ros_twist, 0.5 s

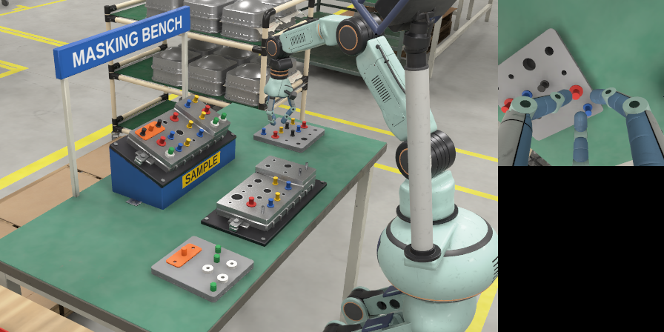R 511 -192 94, -1 1 -100, 87 49 -1, 27, tips 0 -22 146, 19 11 147, -19 10 146. Base. Camera -379 1573 949, 43 -77 -46, -86 -51 4

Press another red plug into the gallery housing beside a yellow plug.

twist: {linear: {x: 0.015, y: -0.028, z: -0.049}, angular: {x: 0.00, y: 0.00, z: 0.00}}
gripper: {position: 0.027}
thumb: {thumb_x: 0.000, thumb_y: 0.000, thumb_z: 0.000}
index: {index_x: 0.000, index_y: 0.000, index_z: 0.000}
middle: {middle_x: 0.000, middle_y: 0.000, middle_z: 0.000}
cmd_vel: {linear: {x: 0.000, y: 0.000}, angular: {z: 0.000}}
